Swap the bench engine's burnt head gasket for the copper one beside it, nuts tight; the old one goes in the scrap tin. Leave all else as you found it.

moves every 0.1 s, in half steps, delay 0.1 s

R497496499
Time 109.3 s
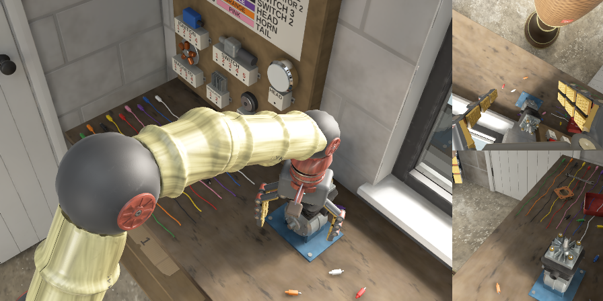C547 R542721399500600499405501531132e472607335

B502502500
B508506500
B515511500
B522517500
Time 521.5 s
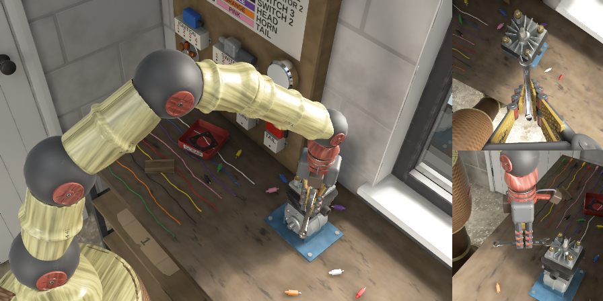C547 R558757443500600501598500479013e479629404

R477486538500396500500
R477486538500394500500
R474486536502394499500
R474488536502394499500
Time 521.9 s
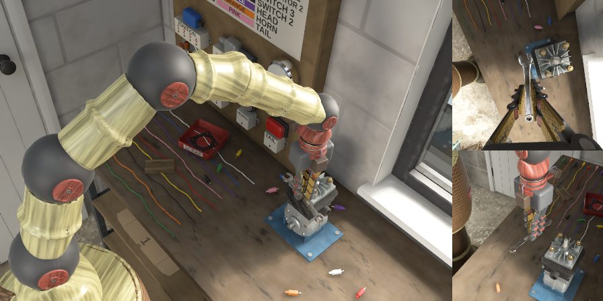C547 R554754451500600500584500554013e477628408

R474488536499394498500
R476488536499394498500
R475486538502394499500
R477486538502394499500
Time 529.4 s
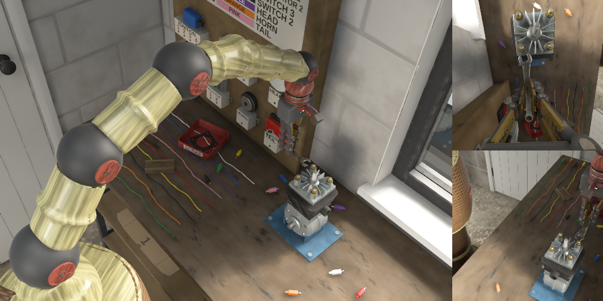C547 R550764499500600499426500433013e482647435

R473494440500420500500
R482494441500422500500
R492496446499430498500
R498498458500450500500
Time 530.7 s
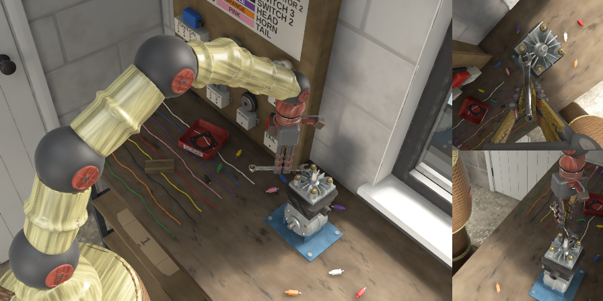C547 R545763481501600500503500400013e477637424

R500496500
R504494501502502499500
R506494500
R508496499
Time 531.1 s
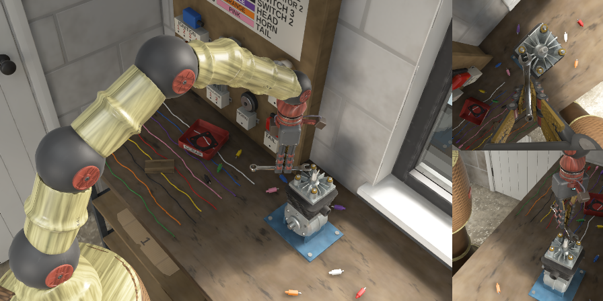C547 R546763481501600500502500400013e477637424

R509496501
R508496504
R511496502
R511496501
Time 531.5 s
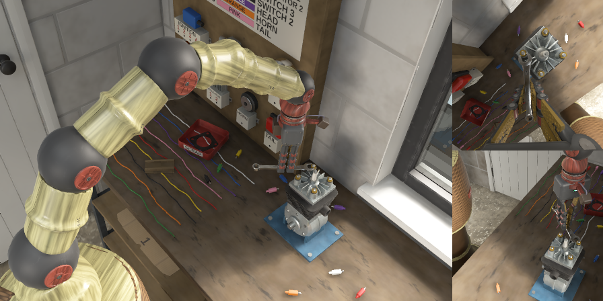C547 R548763482501600500502500400013e478638425

R506496500
hold
R497496499
hold
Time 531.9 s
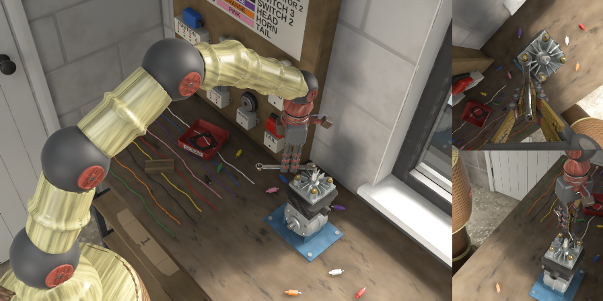C547 R549764482501600500502500400013e480639425

hold
R499494511500518500500
R500494523503536501500
R499494528503542501500
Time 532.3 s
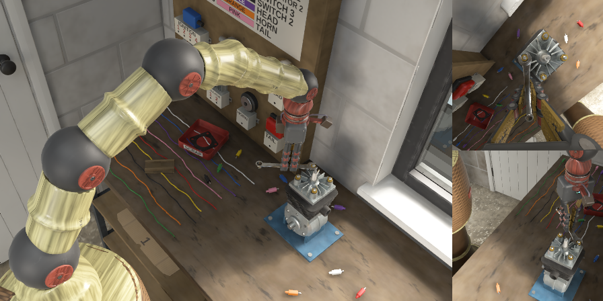C547 R550764484501600500494500400014e480639426

R503494533504546501500
R506494536504548499500
R511492538506548498500
R515492537508546497500
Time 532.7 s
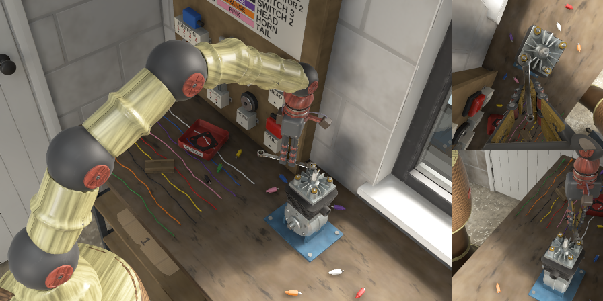C547 R551763490501600499459500409014e481643430

R518492534508546497500
R520492533506546498500
R524490532506546498500
R527490531507546496500
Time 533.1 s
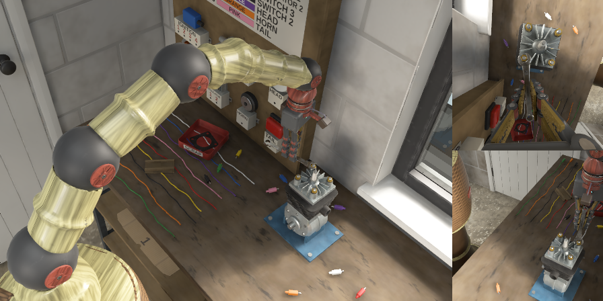C547 R553763494500600499436499423014e483646432

R529490528507546496500
R533490527506546494500
R533490522506544494500
R527490518506530494500
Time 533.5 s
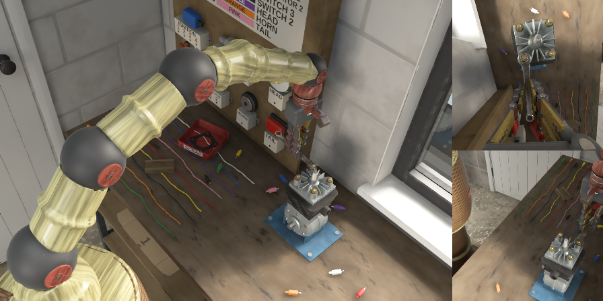C547 R557763498500600499415499447014e486651435

hold
hold
hold
R511490507506502494500
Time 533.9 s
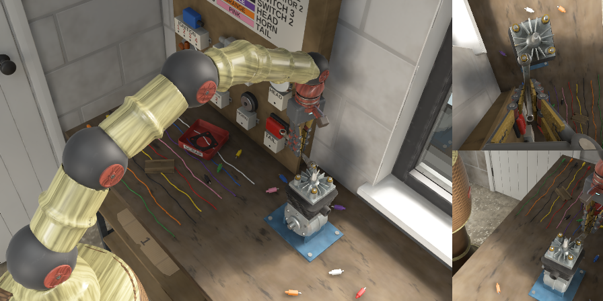C547 R558763499501600499412500453014e487652436

R508492504505500496500
R504494501504498499500
R500494500502496499500
R497496497502496499500
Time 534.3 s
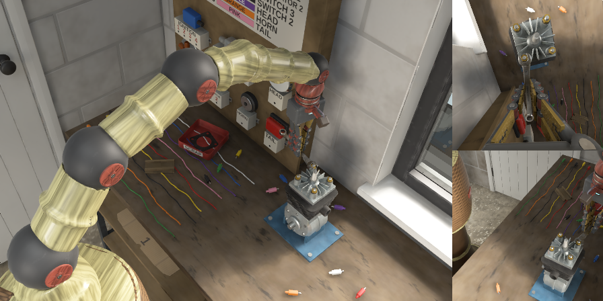C547 R558763499501600499412500452013e487652436

R494496496502494499500
R490496495502492499500
R486494496502492499500
R484494501
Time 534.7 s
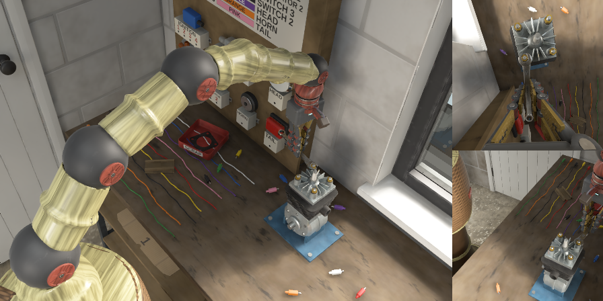C547 R558764498501600500415501448013e486650435

R486494507500502500500
R484496510
R480496509500498500500
R477494500500488500500
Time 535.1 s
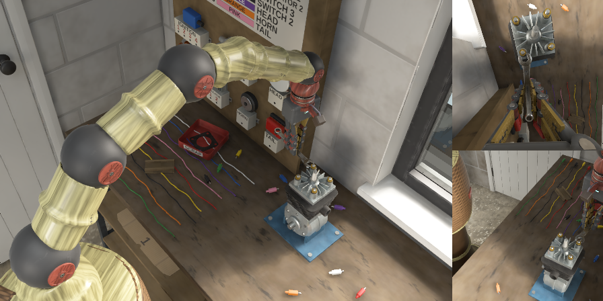C547 R555764500501600500415501447013e484649435

R478492491500476500500
R472494474500456500500
R467494460500438500500
R468496445500426500500
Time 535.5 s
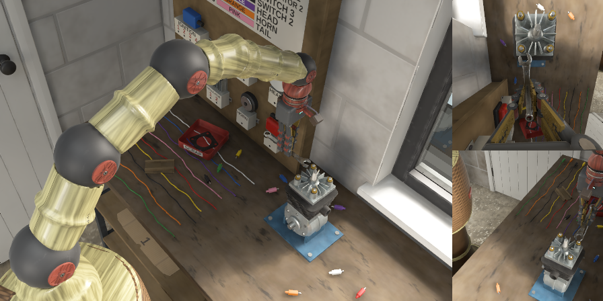C547 R549763497501600500431501427013e481646434

R475494439500420500500
R483496438500424500500
R492496446500432500500
R496498459498448501500
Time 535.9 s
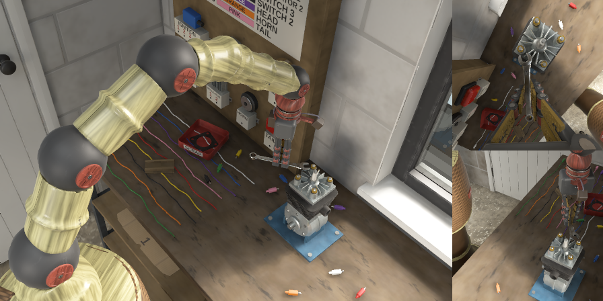C547 R545763485501600501481501402013e477638427

R500496475497466499500
R498496488499484498500
hold
hold
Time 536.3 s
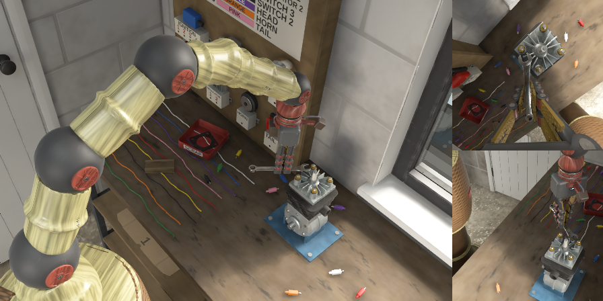C547 R545763480501600501503501400013e477636424

hold
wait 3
R499496498
R504496499498498501500
R509496501
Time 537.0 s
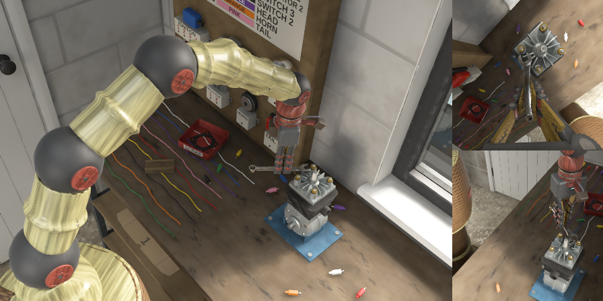C547 R545763480501600501503501400013e477636423

R510496503500500500500
R508496504
R507496502
R509496501
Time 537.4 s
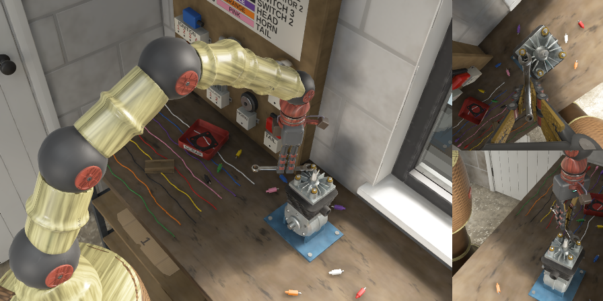C547 R547764481500600500504500400013e478638424

R507498502
R506496500
R502496499
R499494498
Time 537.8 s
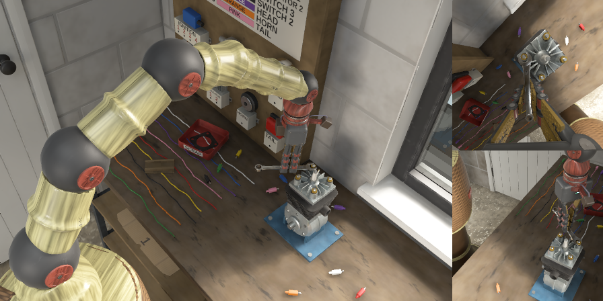C547 R549764482500600500504500400013e480639425

hold
hold
hold
R497496510502516499500
R497494522502530499500
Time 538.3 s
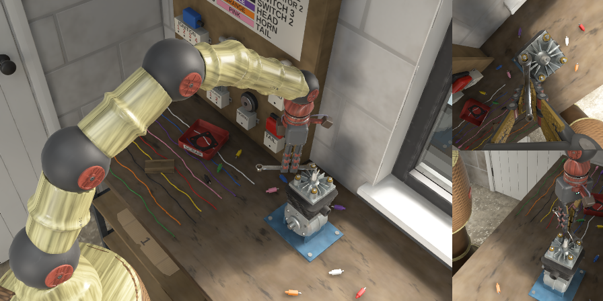C547 R549764483500600500499500400013e480639425

R499494528504534499500
R502492537506540500500
R505490545508542497500
R510490547509540497500
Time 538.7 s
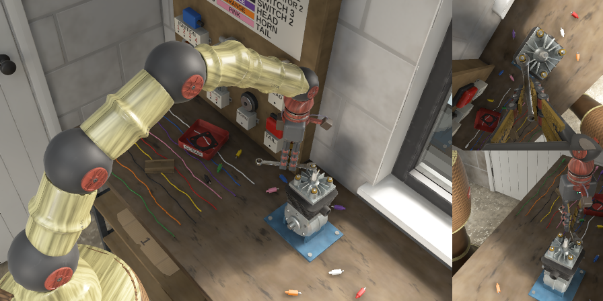C547 R550764485500600499480499402015e481641428

R509490537509528497500
hold
hold
hold
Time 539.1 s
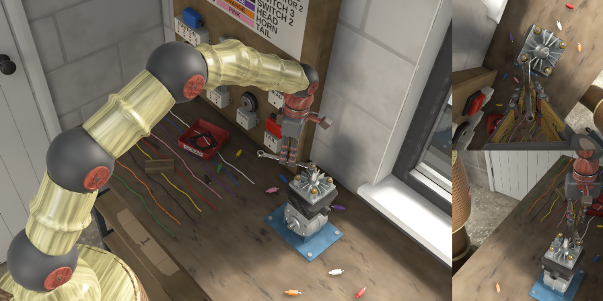C547 R550764488500600500467500405014e481643429

R506490523508510497500
R507488527508514497500
R510488528507516496500
R510488528509516495500
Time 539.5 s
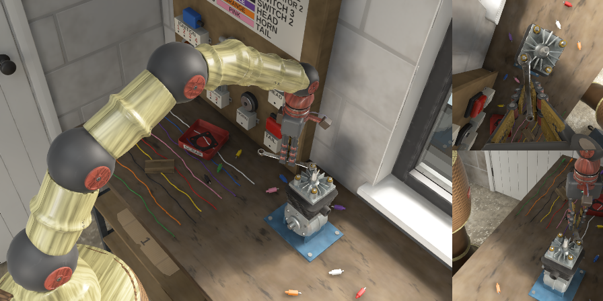C547 R550764489500600500463500407014e482644430

R510488528509518495500
R512488528509518495500
R512488528509516495500
R512488528509516495500
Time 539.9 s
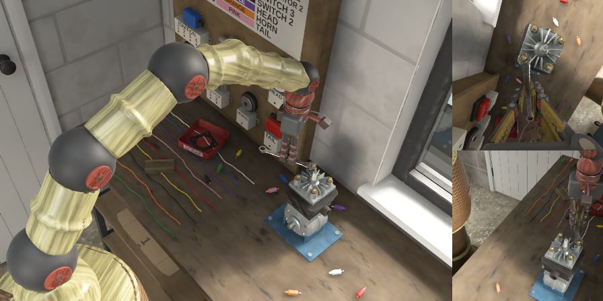C547 R551764490500600500456500410014e482644431

R514488527509516495500
R514488529509518495500
R514488527509514495500
R513488525509510495500
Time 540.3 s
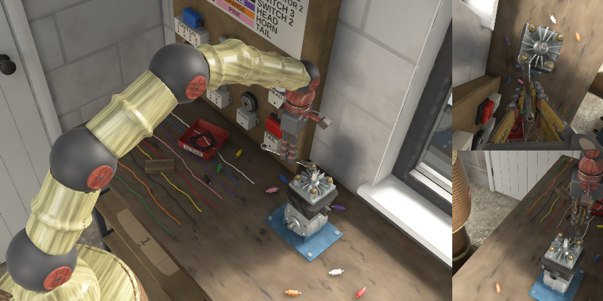C547 R552764492500600500449500414014e483645432

R512488523509510495500
R512488523
R512488523509510495500
R515488525509510495500
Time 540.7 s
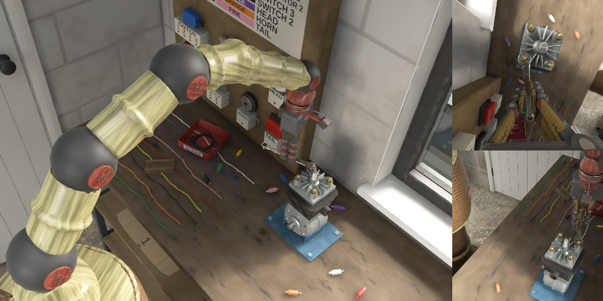C547 R552764492500600500447500415014e483646432

R515488525509512495500
R517488526508514493500
R517488524508512493500
hold
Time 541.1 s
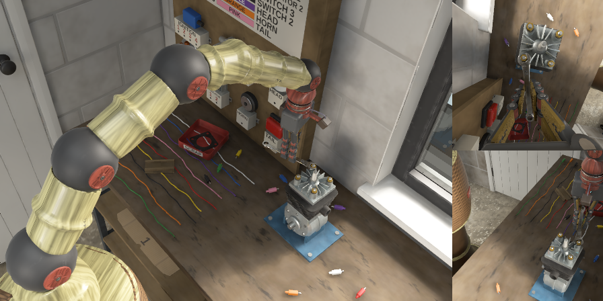C547 R552764493500600499443500418014e483646433

hold
R510488518509504495500
R508490512507502496500
R504492507503500497500
R501492502502498499500
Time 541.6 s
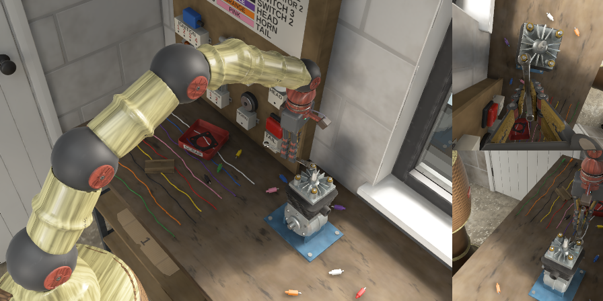C547 R552764493501600500443500418014e483646432

R499494498502496499500
R496496495502494499500
R491496492502492499500
R487496492502490499500
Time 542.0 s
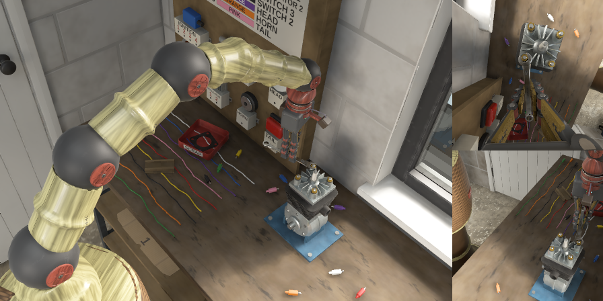C547 R552764493500600499445499417013e482645432

R484494497
R484494501500502500500
R482496502500502500500
R477494501
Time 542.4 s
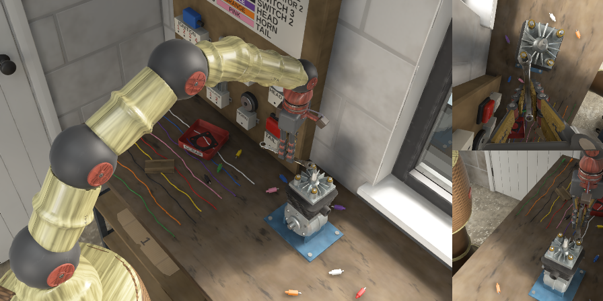C547 R550764493501600500447500415013e480643431

R476474504500498500500
R470458512500494500500
R441482533500484500500
R411524550498474501500
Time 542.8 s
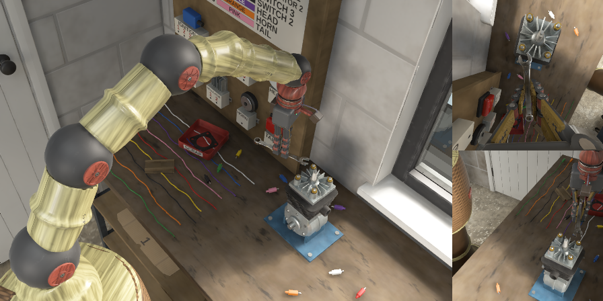C547 R545759494501600500449500414013e477640431

R397544559498470501500
R396544561501470502500
R397544559503470501500
R399544556503470501500
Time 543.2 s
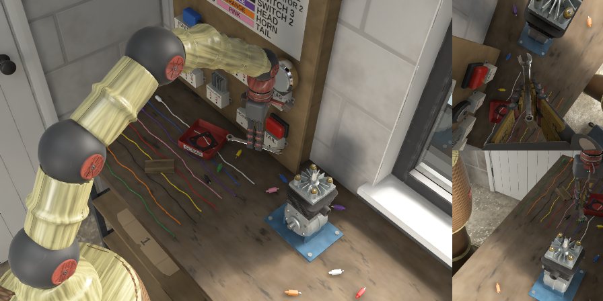C547 R525767507500600499469499405013e469642439

R397542557503470501500
R395544557502470499500
R397544559500470500500
R397544559501470502500
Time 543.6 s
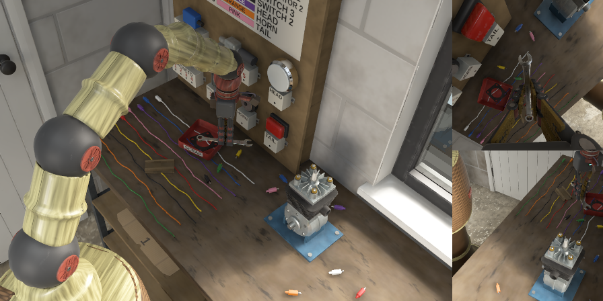C547 R503778521501600499491499400013e461646448

R399544558503470501500
R399544558503470501500
R399542558503470501500
R399544558503470501500
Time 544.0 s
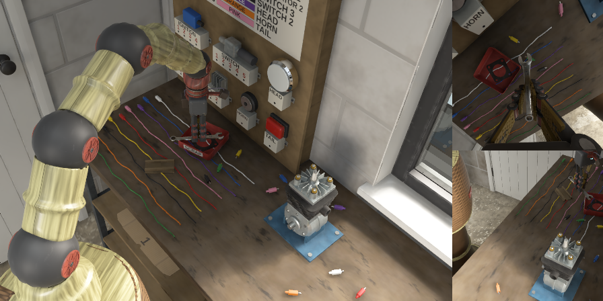C547 R482789535500600499514499401013e451654458

R399544558503470501500
R399544558503470501500
R401544557503470501500
R401544557503470501500
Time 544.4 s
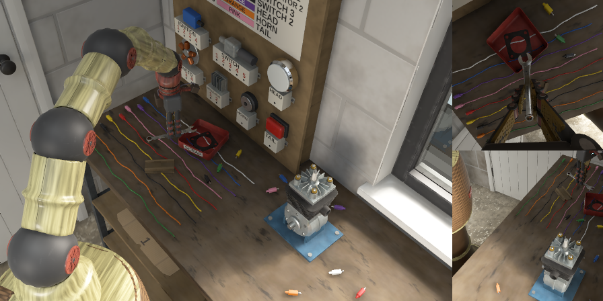C547 R460799549500600499537499407013e440664469

R401542557503470501500
R404544554501470502500
R419544547503476501500
R440544535503482501500
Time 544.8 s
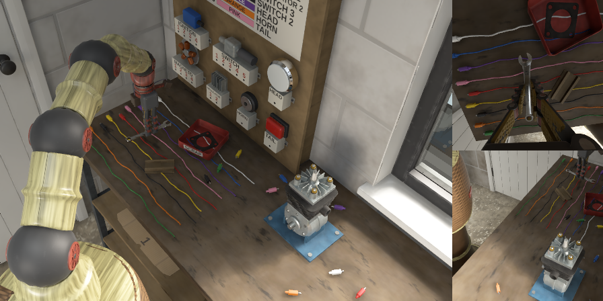C547 R436811564500600499559499419013e427683479

R470540517503490501500
R492536503
R504526499
R505516496501500502515
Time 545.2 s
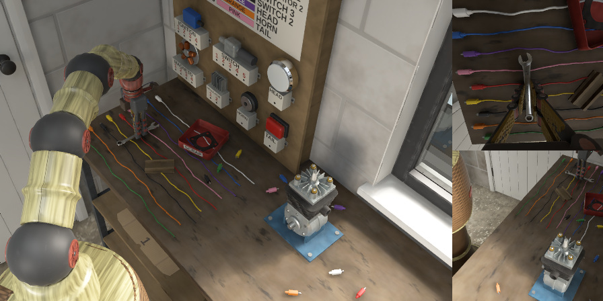C547 R429820568500600499564499423013e424690481

R504504499
hold
R501496497
hold
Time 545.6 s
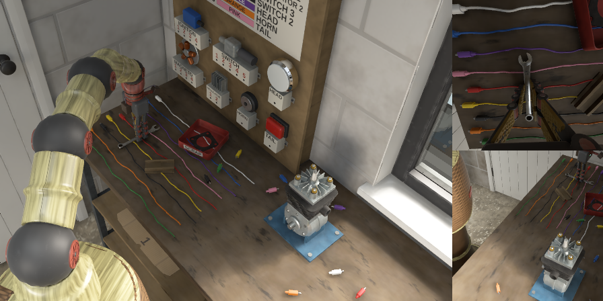C547 R430823568500600500564500423018e425692482

hold
hold
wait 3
R504496494
hold
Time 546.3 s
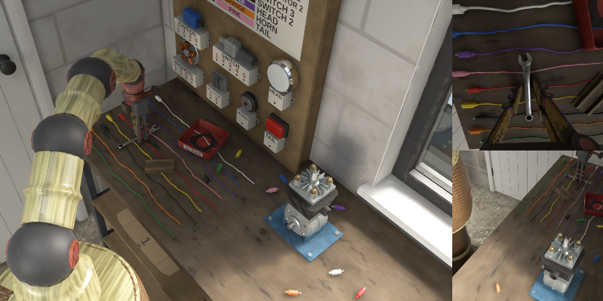C547 R430823568500600500564500423028e425692482

R505496496
hold
R501496497
hold
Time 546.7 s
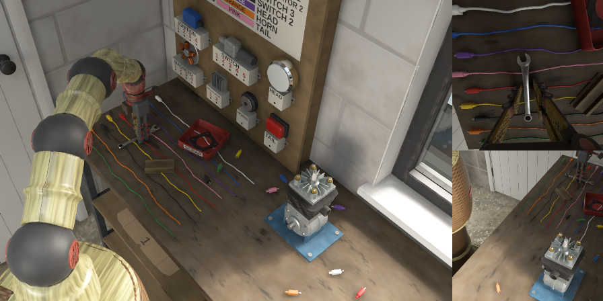C547 R431823568500600500564500423028e425692482

R501476497
R501450497
R499432496
R495428491500500500540
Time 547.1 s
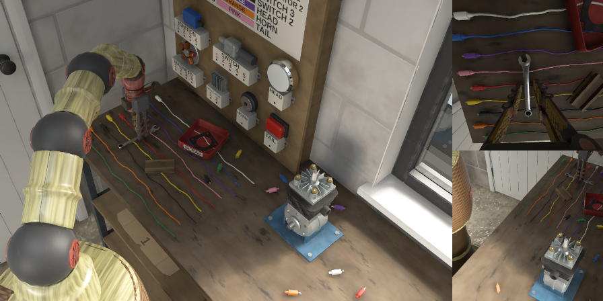C547 R430816568500600500564500423028e425688481

R488416483500500500540
R480402477500500500540
R473396471500500500540
R473398469497500499540
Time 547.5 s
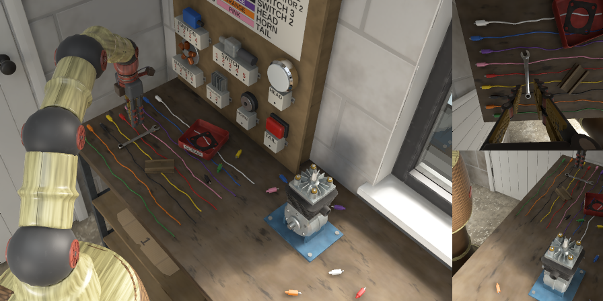C547 R427798565500600501564501423029e423673476

R479418476497500499540
R487446486498500501540
R494474489498500501533
hold
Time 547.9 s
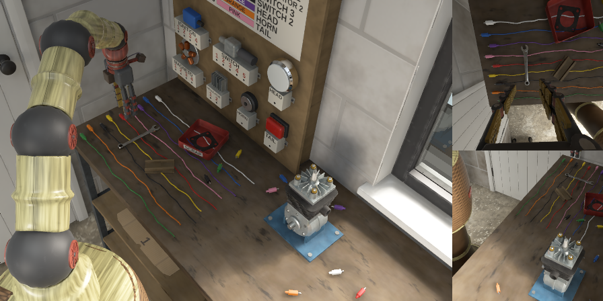C547 R423783560500600500564500423060e421660470

hold
hold
hold
hold
